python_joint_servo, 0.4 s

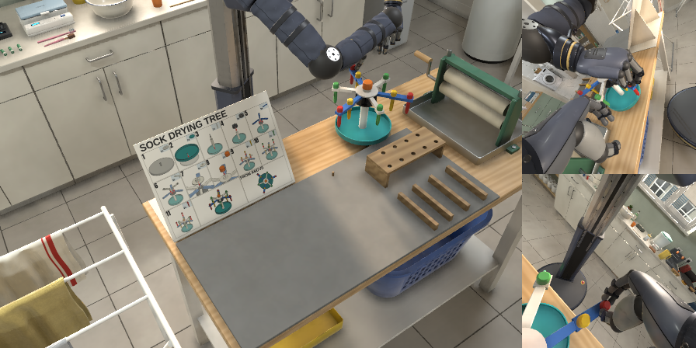R joints 52 10 -78 88 90 -91 -88, 335 46 1042, -1 0 -100, -95 32 1, 12, tips 16 31 124, 24 59 125, 6 59 125, -10 43 56, -22 42 50. L joints 21 49 -38 115 74 -66 -38, 405 159 1061, 0 0 -100, -20 98 0, 35, tips 15 -22 124, 23 -72 125, 6 -72 125, -10 -40 66, -21 -39 60. Torso joints 936. Base. Camera 685 -1387 1984, -32 63 -71, 91 41 -5
right.servo_j([0.907, 0.179, -1.355, 1.528, 1.568, -1.589, -1.531])
right.gripper.move(0.012)
right.move_thumb(0.016, 0.031, 0.124)
right.move_index(0.024, 0.059, 0.125)
right.move_middle(0.006, 0.059, 0.125)
right.move_ring(-0.010, 0.043, 0.056)
right.move_little(-0.022, 0.042, 0.050)
left.servo_j([0.368, 0.863, -0.672, 2.011, 1.285, -1.158, -0.665])
left.gripper.move(0.035)
left.move_thumb(0.015, -0.022, 0.124)
left.move_index(0.023, -0.072, 0.125)
left.move_middle(0.006, -0.072, 0.125)
left.move_ring(-0.010, -0.040, 0.066)
left.move_little(-0.021, -0.039, 0.060)
torso.move(0.936)
base.move(0.000, 0.000, 0.000)

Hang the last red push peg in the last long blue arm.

right.servo_j([0.911, 0.192, -1.347, 1.552, 1.574, -1.593, -1.513])
right.gripper.move(0.025)
right.move_thumb(0.016, 0.023, 0.124)
right.move_index(0.024, 0.068, 0.125)
right.move_middle(0.007, 0.068, 0.125)
right.move_ring(-0.010, 0.042, 0.058)
right.move_little(-0.021, 0.041, 0.051)
left.move_thumb(0.014, -0.021, 0.124)
